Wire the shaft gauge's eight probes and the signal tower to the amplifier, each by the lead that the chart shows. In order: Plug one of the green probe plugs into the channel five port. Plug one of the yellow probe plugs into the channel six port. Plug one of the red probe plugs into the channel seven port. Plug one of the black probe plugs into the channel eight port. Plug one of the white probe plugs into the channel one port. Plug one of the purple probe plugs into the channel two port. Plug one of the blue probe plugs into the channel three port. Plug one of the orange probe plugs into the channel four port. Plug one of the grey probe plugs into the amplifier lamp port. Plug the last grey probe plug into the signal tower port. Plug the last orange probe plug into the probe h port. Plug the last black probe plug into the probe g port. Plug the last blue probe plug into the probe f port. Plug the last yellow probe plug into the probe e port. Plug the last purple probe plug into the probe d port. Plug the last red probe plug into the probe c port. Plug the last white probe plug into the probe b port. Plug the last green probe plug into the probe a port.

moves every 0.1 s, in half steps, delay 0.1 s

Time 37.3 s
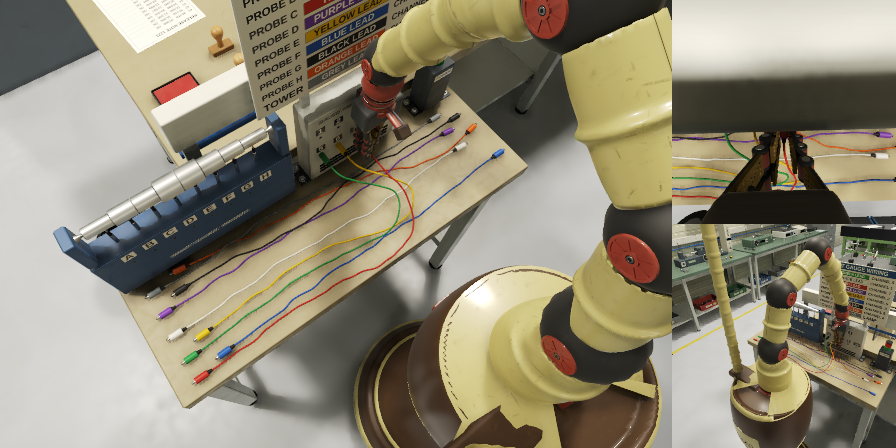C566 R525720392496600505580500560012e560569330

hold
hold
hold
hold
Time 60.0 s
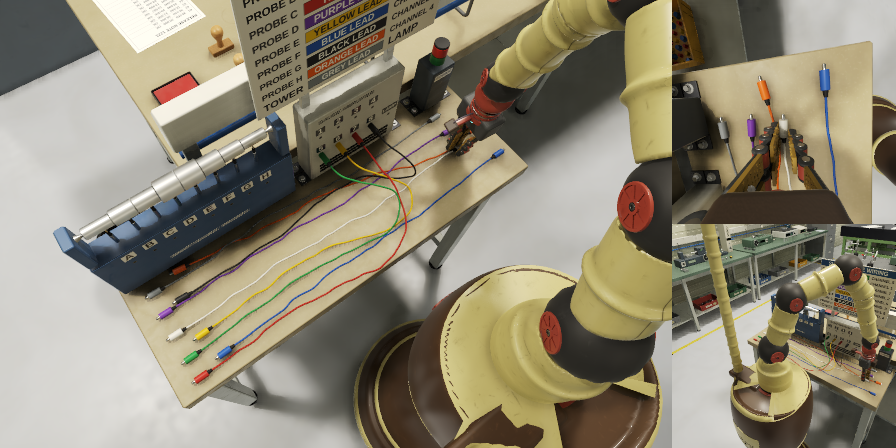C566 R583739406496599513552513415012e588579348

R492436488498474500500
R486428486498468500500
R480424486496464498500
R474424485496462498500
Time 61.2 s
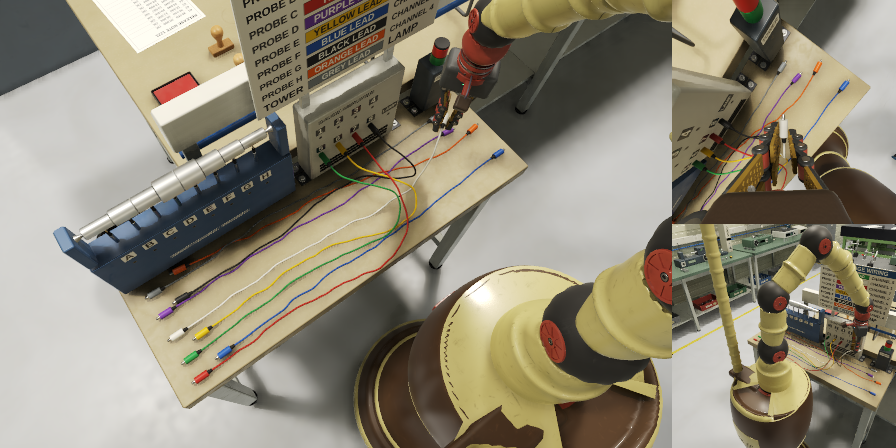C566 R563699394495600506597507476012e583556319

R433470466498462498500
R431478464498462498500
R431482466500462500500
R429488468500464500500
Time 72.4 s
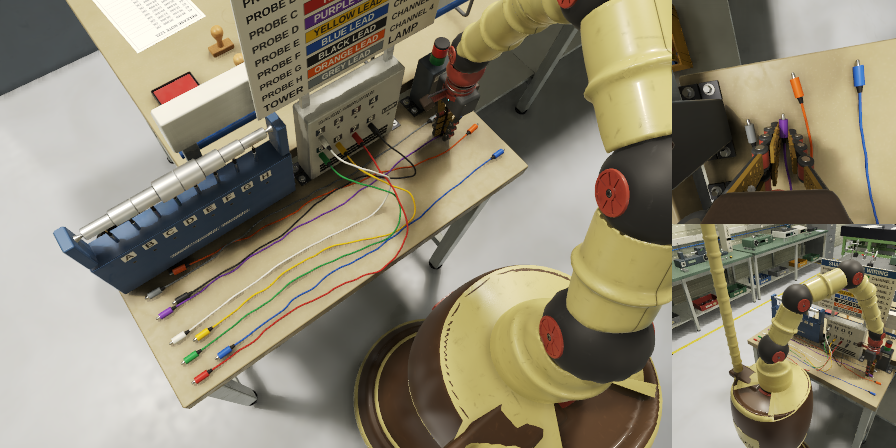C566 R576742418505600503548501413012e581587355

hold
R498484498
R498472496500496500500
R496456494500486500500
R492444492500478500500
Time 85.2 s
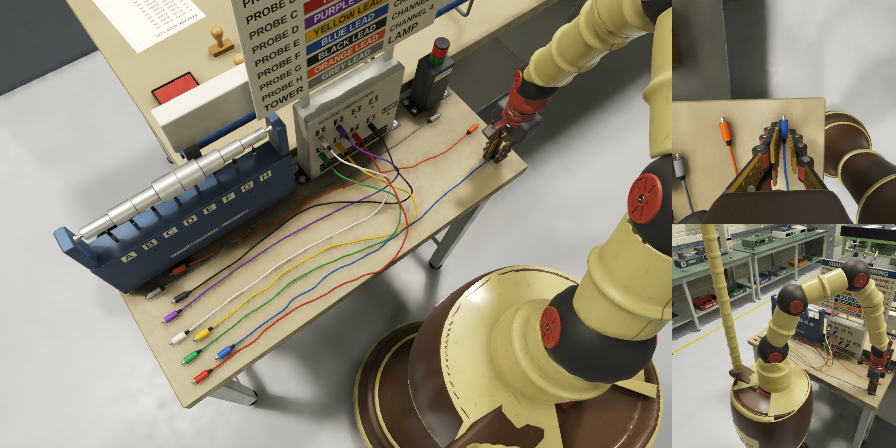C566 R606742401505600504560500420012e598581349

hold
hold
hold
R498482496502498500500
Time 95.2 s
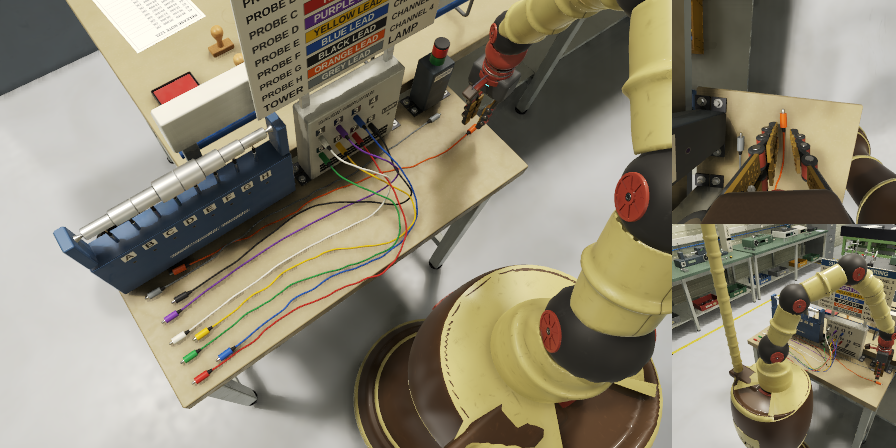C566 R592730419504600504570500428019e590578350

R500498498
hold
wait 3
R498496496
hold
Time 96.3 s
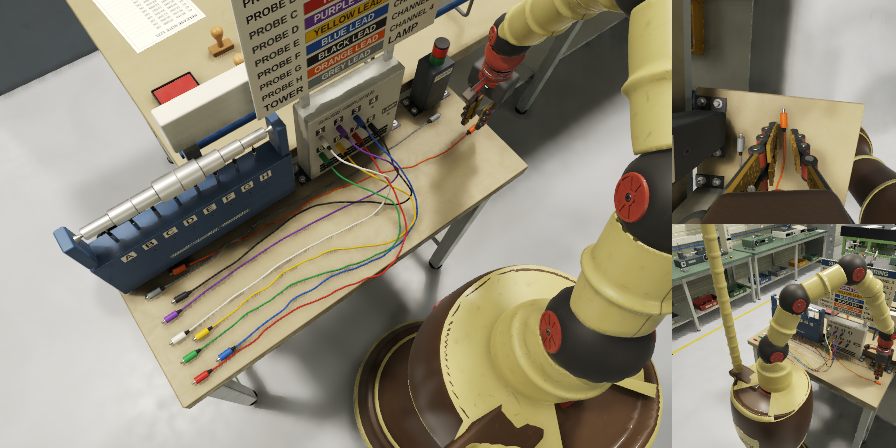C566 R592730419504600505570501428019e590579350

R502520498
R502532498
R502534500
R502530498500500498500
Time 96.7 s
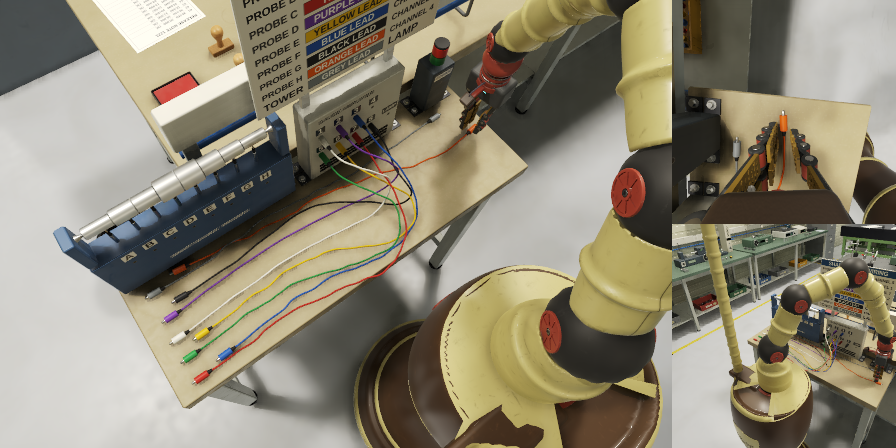C566 R592736419504600505570501428019e590582353

R500522498
R500512498500500500500
R500506498
hold
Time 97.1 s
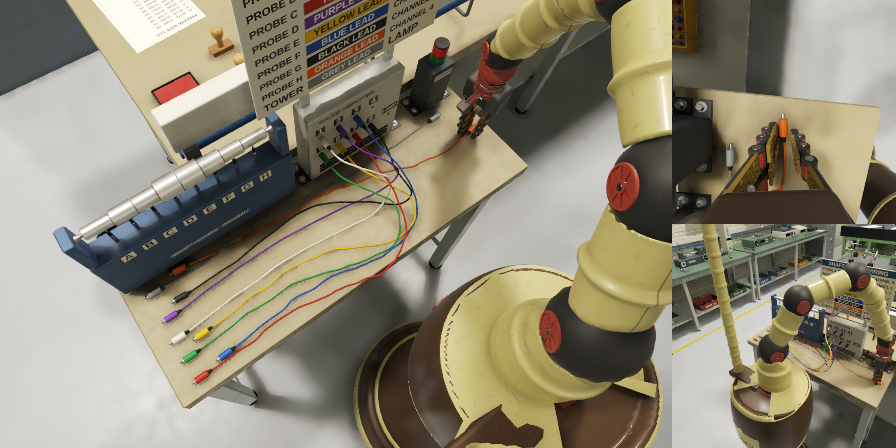C566 R592741419505600504570500428019e590586356

R500498498
R500496498500500500481
hold
hold
hold
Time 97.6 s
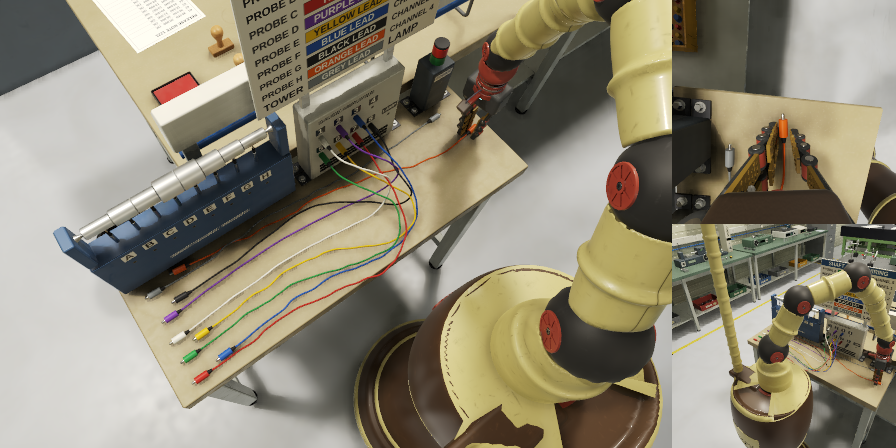C566 R592741419504600504570500428018e590586356

hold
hold
hold
hold
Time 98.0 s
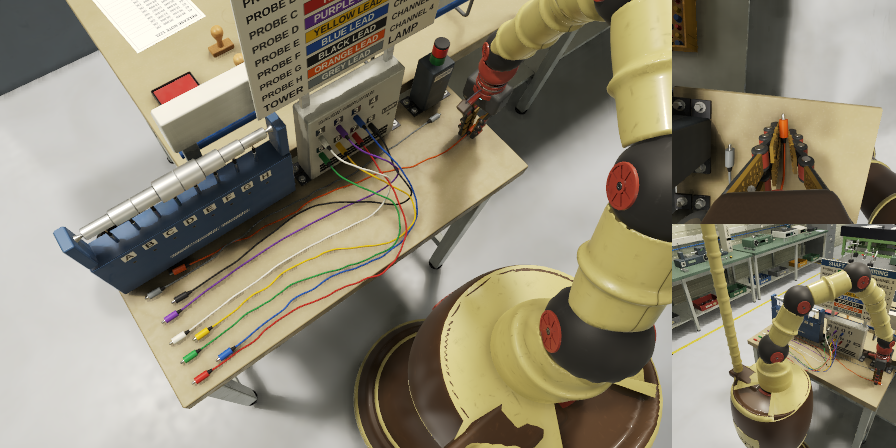C566 R592741419504600504570500428013e590586356

hold
hold
R498484496
R498470496502496500500
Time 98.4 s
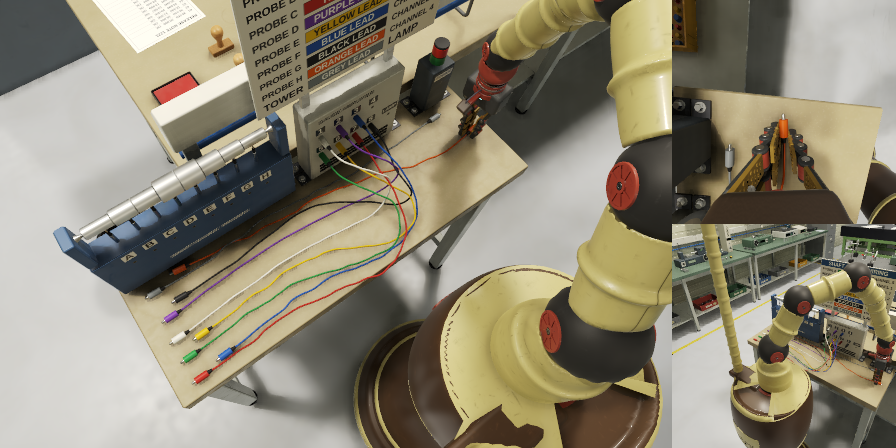C566 R592741419504600504570500428012e590586356

R494452494502486500500
R490442490500476500500
R486432490498470500500
R484430488498466500500
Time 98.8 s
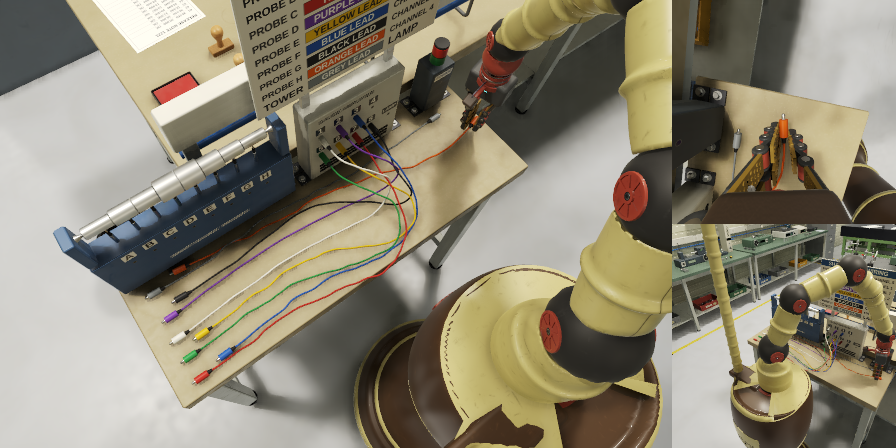C566 R591731418504600506578500438012e590580351

R480430486498464500500
R476430483498464500500
R472432481500464500500
R470434479500464500500
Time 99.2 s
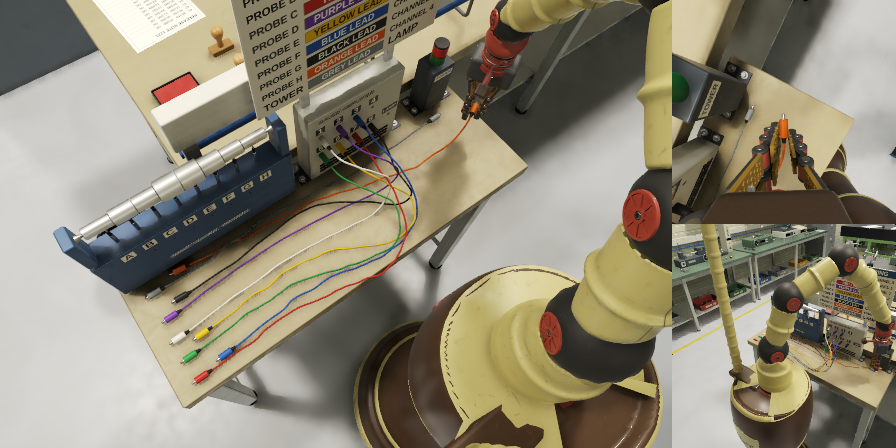C566 R586716415503600506592500461012e588570342

R466436479498464500500
R462438477498464502500
R459442475498464502500
R457448471498464500500
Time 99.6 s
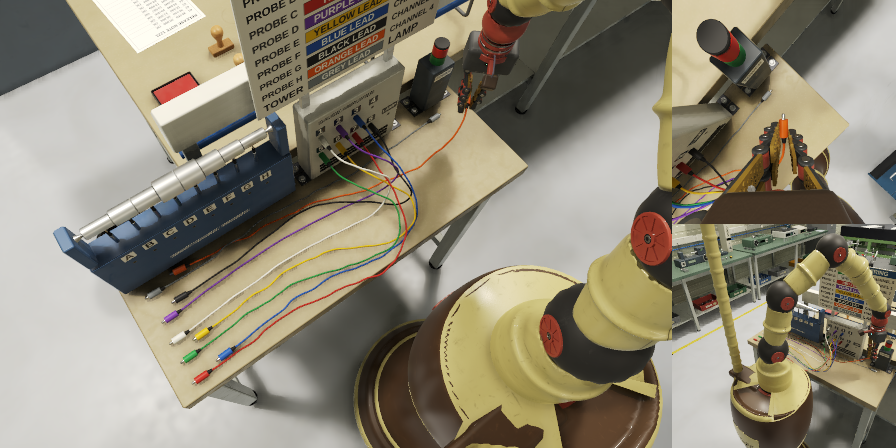C566 R579703411501600507599500488012e586562332

R451454469500464500500
R445460467500464502500
R443470465500464502500
R439480467498464500500
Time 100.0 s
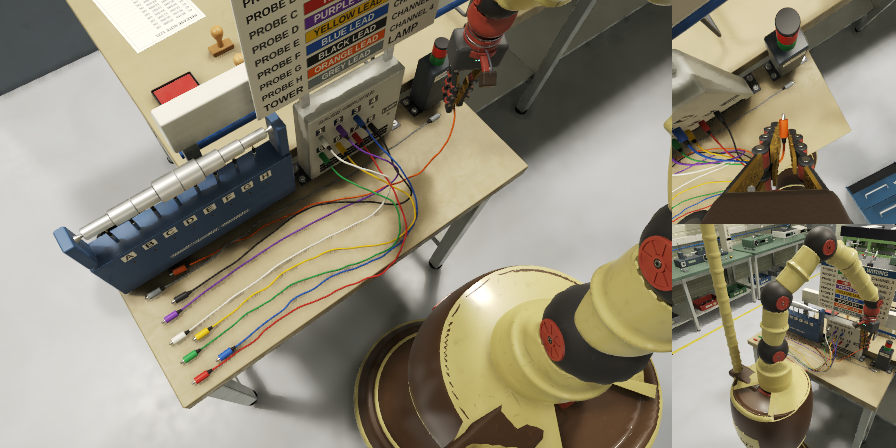C566 R567694404499600507599500516012e583557323

R437492467498464500500
R435498471500464502500
R433506474500464502500
R432512478500466502500
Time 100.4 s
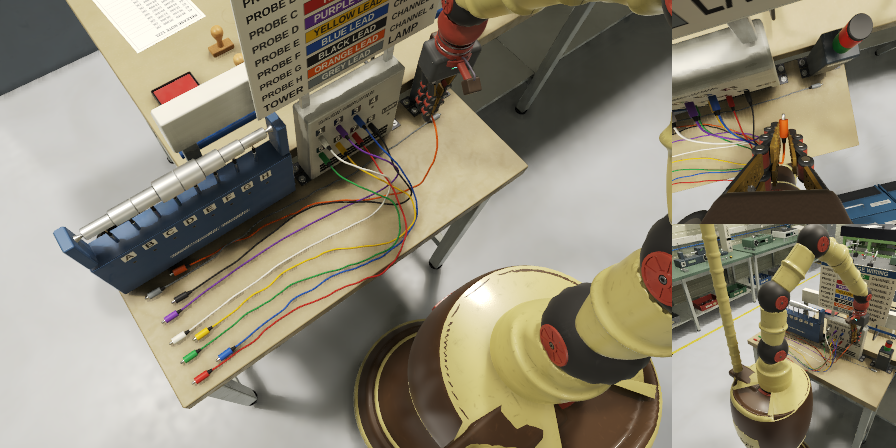C566 R553693398498600506591499542012e579555318

R434518487500470502500
R436522497500476502500
R448526505
R464528509500496502500
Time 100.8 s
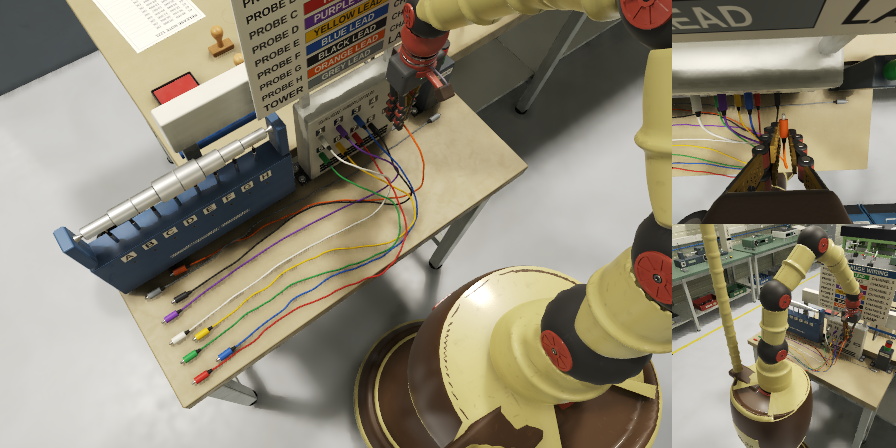C566 R539698396497600505580500560012e572557320

R480522510
R490514506
R498506502
hold
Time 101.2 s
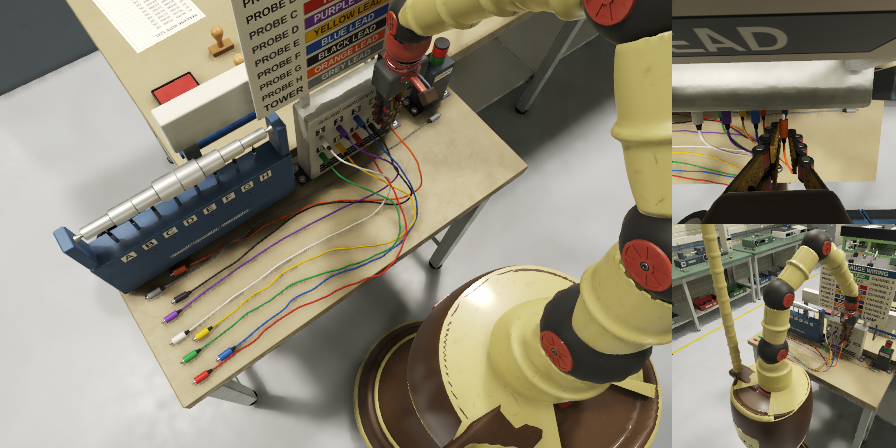C566 R534703398496600505580500560012e569561325

hold
R500496500
hold
R498498506
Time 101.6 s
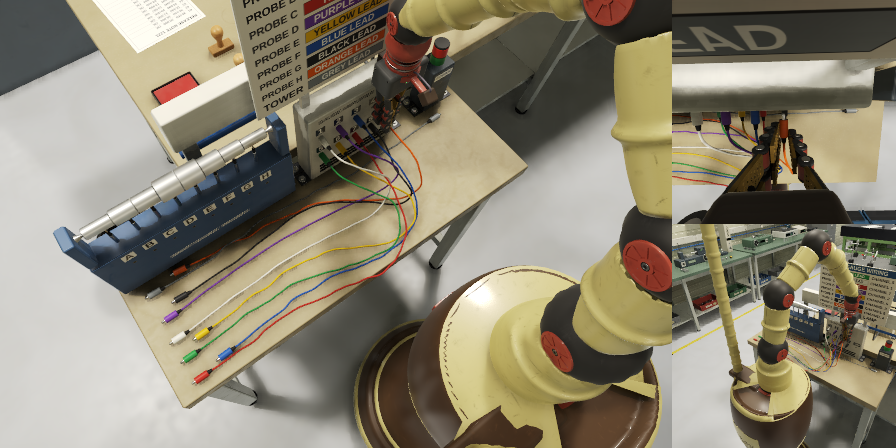C566 R534703398496600505580500560012e568561325

R498498510
R496496510
R496496508
R494496508
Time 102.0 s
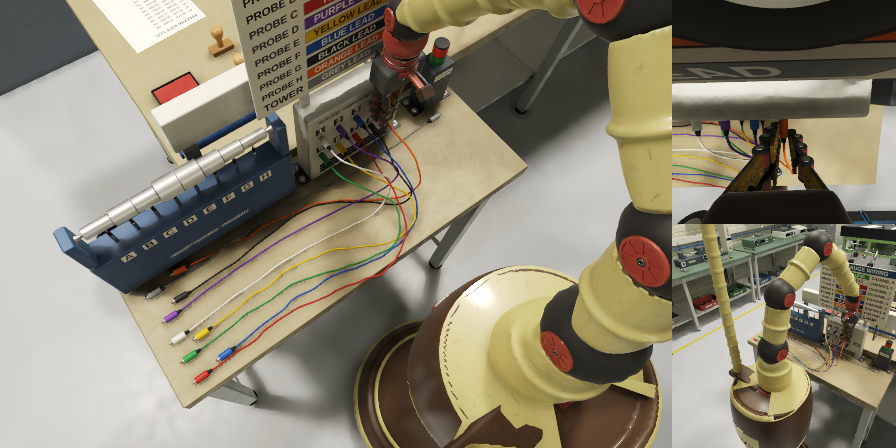C566 R533703400496600505580500560012e568562327

R494498510
R492496512
R490496514
R490496518
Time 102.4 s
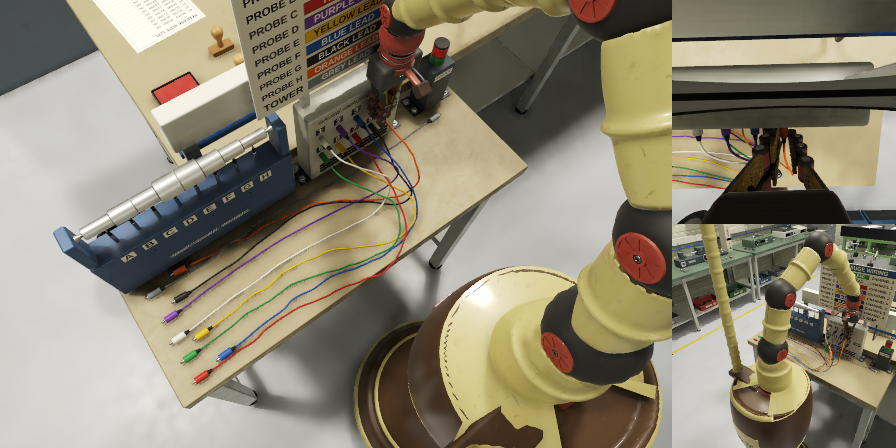C566 R532703402497600504580500560012e567563328

R488496518
R492496514
hold
R496494508
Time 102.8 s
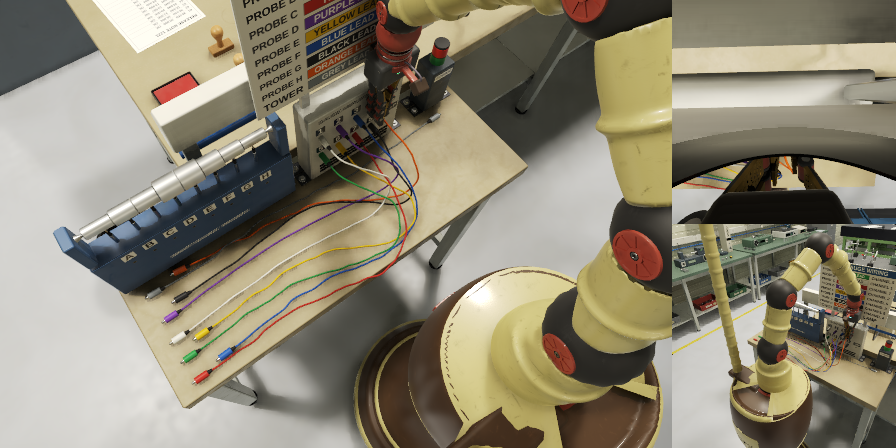C566 R531703403497600503580501560012e566564330

R500496502
R502496498
R504494496
R504494496
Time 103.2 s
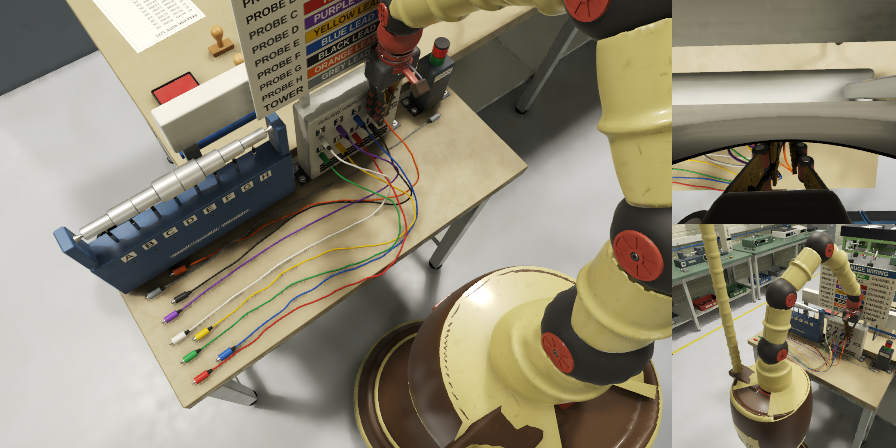C566 R531703403496600504580500560012e566564329

hold
hold
R504494496502502500515
R504494496502502500507
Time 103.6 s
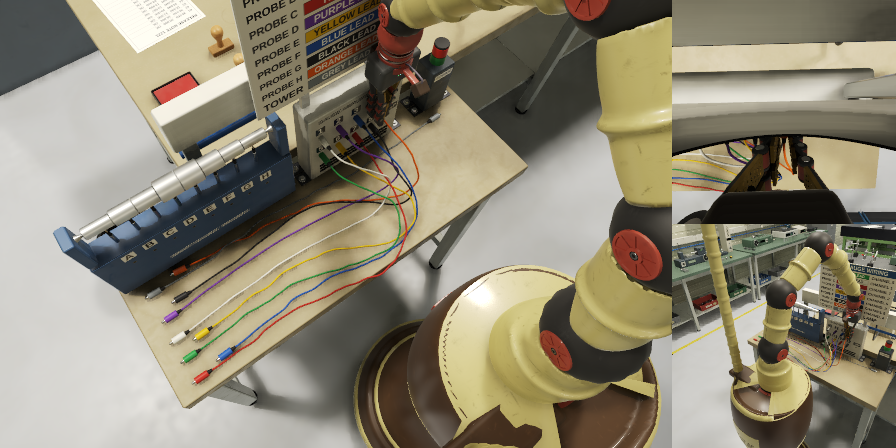C566 R531703403496600505580500560012e567563329

R504494496500500500500
hold
hold
hold
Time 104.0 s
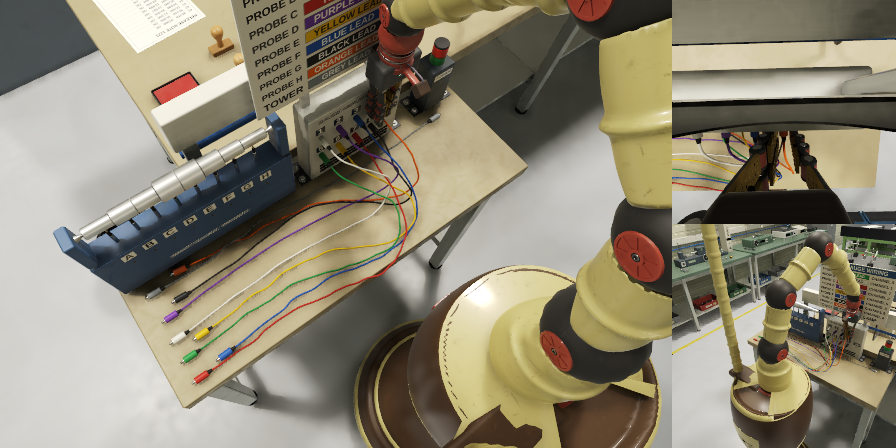C566 R531703402496600505580500560019e567563328

R500494498
R502484498
R508472494500502500500
R518460490500504500500
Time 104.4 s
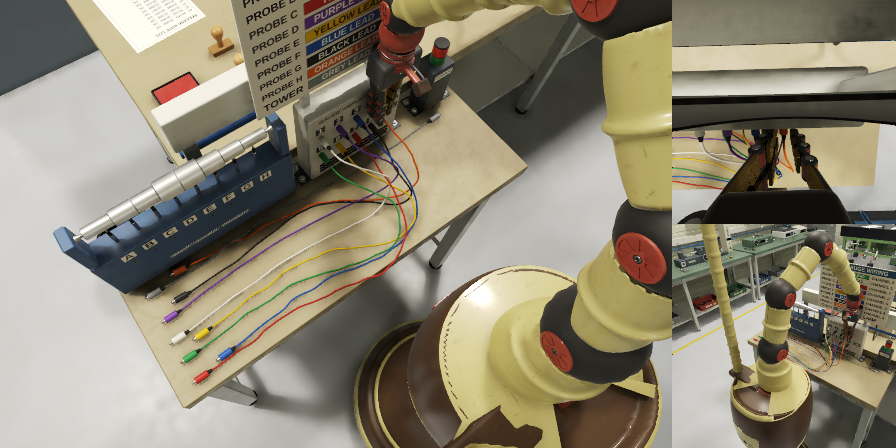C566 R532701402496600505580500560019e567562328

R530458489500514500500
R542464489500526500500
R550472493500532502500
R554480495498534502500
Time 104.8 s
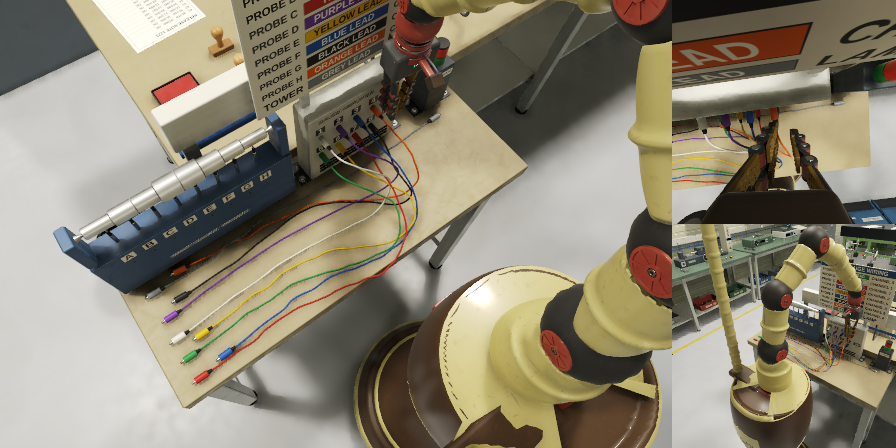C566 R539693400496600506588500548019e572558322

R556486499498536500500
R556494507498538500500
R554504515500538500500
R547514523500536500500
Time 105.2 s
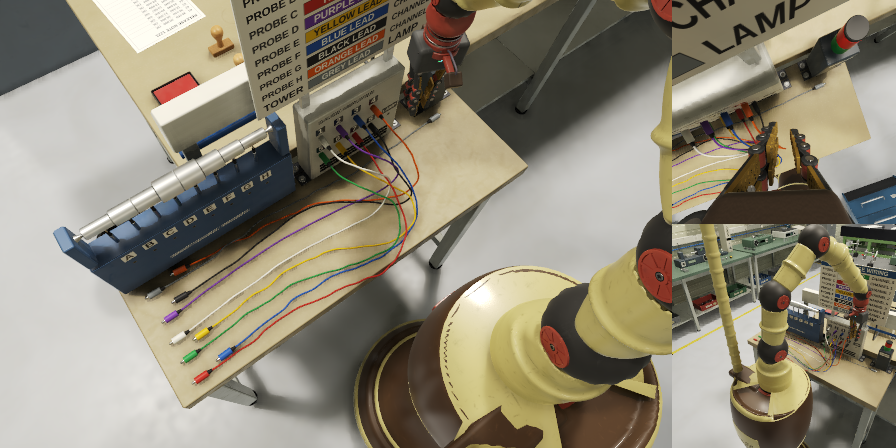C566 R551691401497600506598502522019e577556319

R539522529500536502500
R533530533500536502500
R527534533500536500500
R523536533502536500500
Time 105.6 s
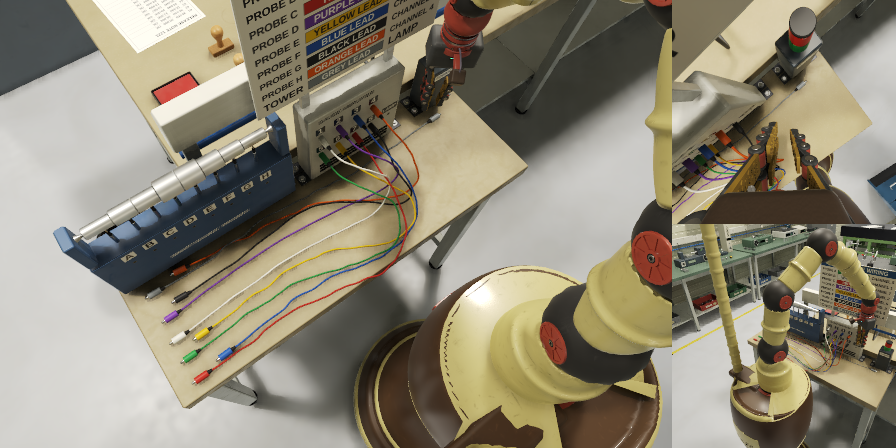C566 R559698408497600506600504495019e579559326

R521538530502538500500
R519540528502538500500
R517540528502536500500
R517542528502536502500
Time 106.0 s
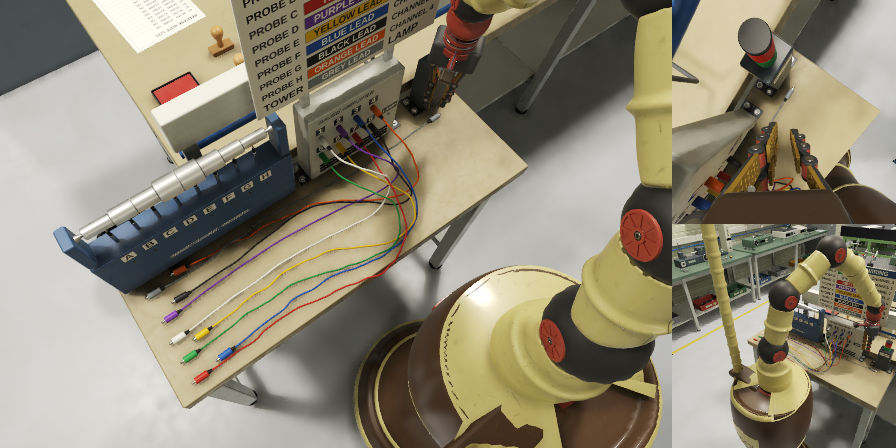C566 R564707415498600507594504466019e579565335

R515544526502536502500
R513544524504536500500
R511544524504536500500
R510546520502536502500
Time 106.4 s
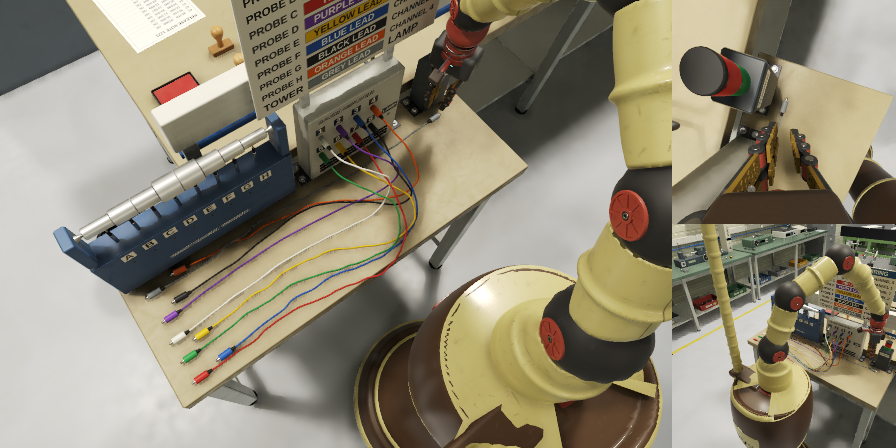C566 R567717422499600508581505442019e580572343

R508544518502536502500
R506540512504534500500
R504530506504526500500
R500518500502516500500
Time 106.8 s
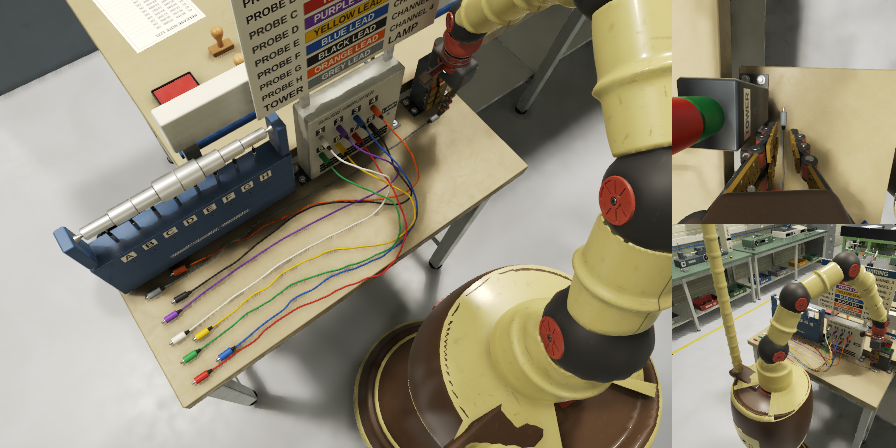C566 R569728426501600509563507423019e579579351

R500508498502508500500
hold
hold
R500496498
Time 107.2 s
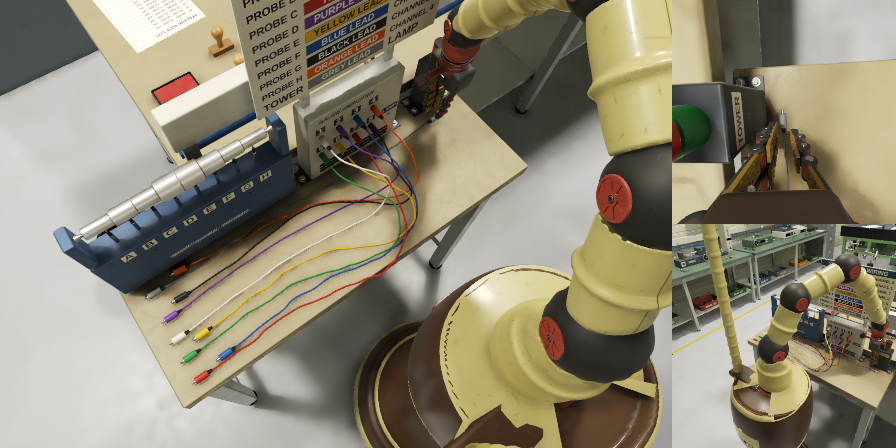C566 R569730426501600510559507419019e579581352

hold
R500504498502500502500
R502514498504498506500
R502526498504498508500
R500534500506498508500
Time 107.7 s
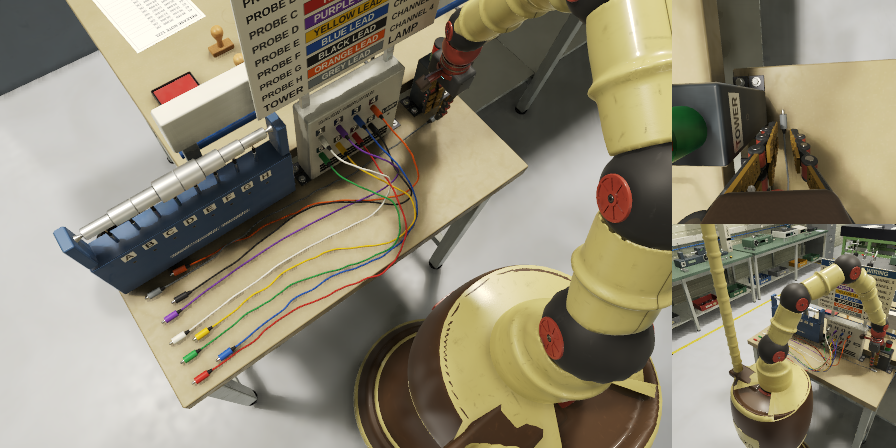C566 R569732426499599511559509420019e580582353

R500532500
R500526500502498502500
R498516500
R498510498
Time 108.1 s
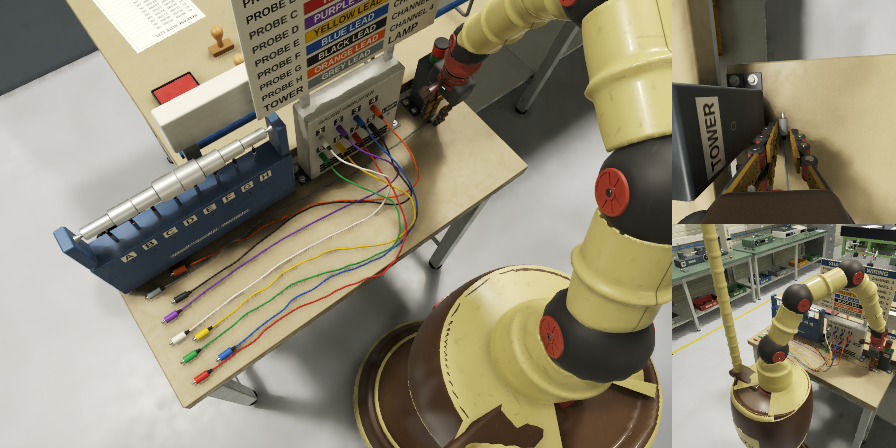C566 R569739427495599513560513421019e581586356

R500504498
R500500498
hold
hold
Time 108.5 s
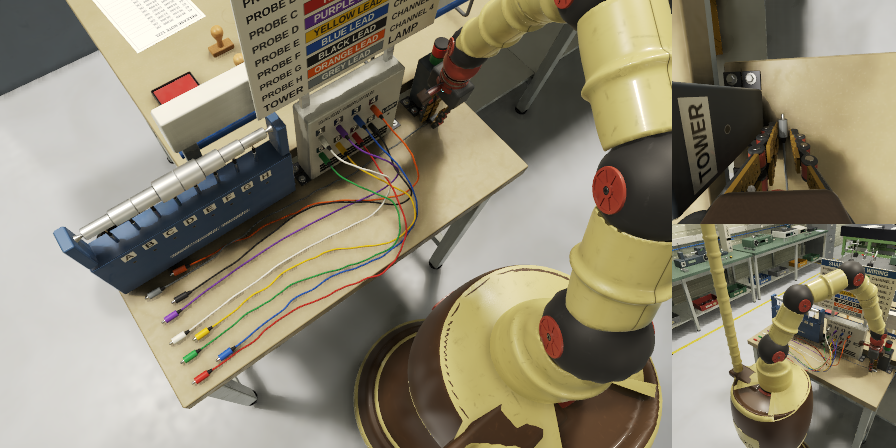C566 R569741427495599513560514421019e581588357

R500498498500500500481
hold
hold
hold
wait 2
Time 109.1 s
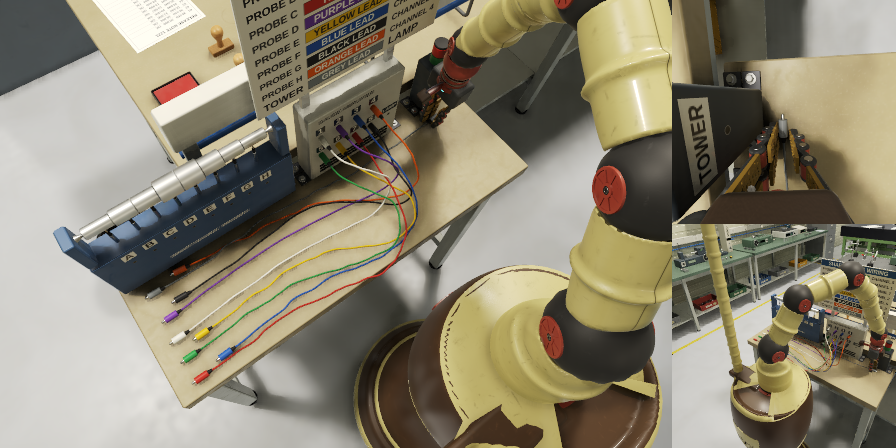C566 R569741427495599513560513421014e581588357

hold
hold
hold
hold
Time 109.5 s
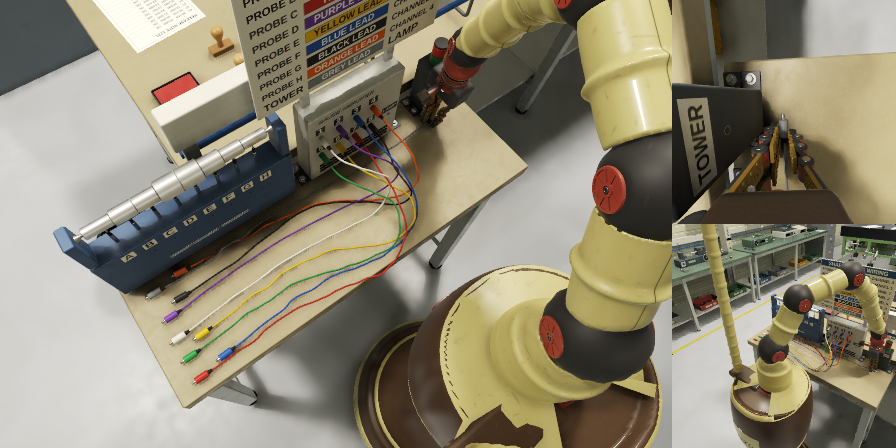C566 R569741427495599513560513421012e581588357

hold
hold
hold
R500490496
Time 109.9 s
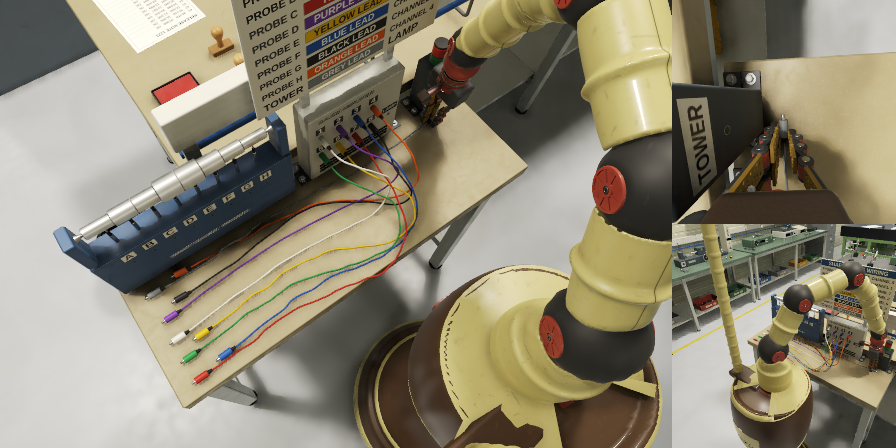C566 R569741427495599513560513421012e581588357

R500480494
R500470494500494500500
R502462492500486500500
R502458488498476500500
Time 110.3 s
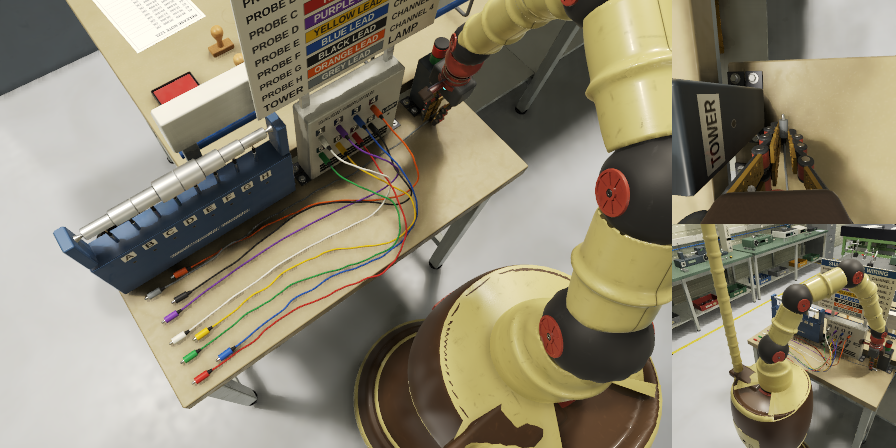C566 R569737427494599513563514423012e581586355

R500456484498468498500
R500456484498464498500
R500458482498464498500
R500460478496464498500
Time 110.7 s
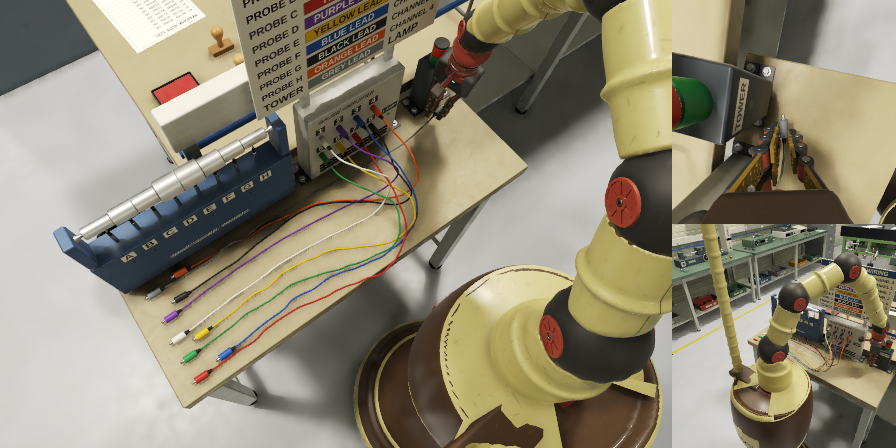C566 R569728424493599510579512440012e582580350

R501460476498464496500
R499460474498464496500
R497460474498464496500
R497464472498464498500
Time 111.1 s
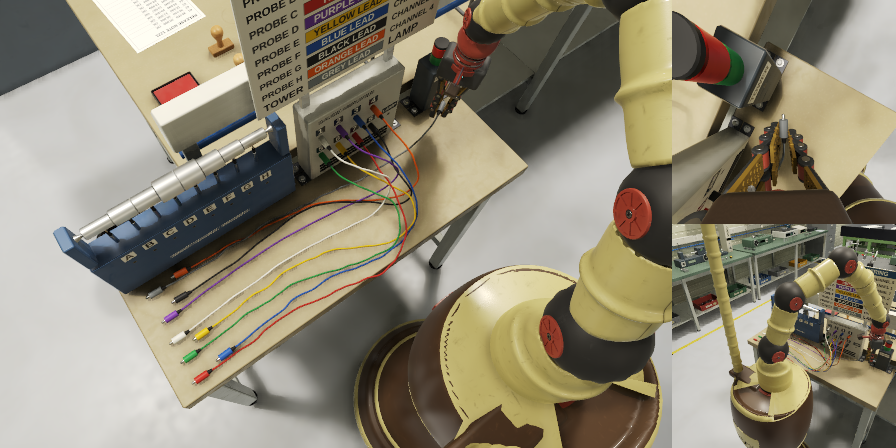C566 R569720419493599507593509464012e583574345

R497466470498464498500
R495466468498464496500
R491468466498464496500
R489472466500466498500
